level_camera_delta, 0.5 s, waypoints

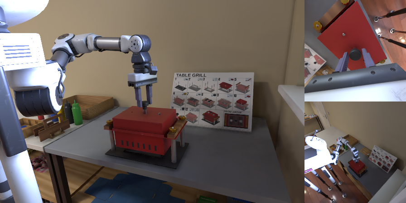R -44 211 725, 0 100 -1, -73 -1 -69, 41. Base. Camera 423, -2 28 96, 100 6 0

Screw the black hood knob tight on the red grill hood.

R500500500500522500460 B500500500
